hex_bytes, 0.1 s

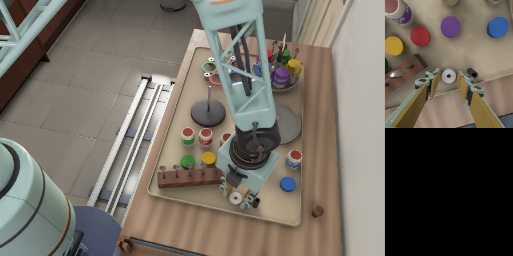R 127 831 355, 0 100 0, 79 0 -62, 44. Camera 1684, 0 81 58, 100 0 0

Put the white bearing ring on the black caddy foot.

800800800800800800D97
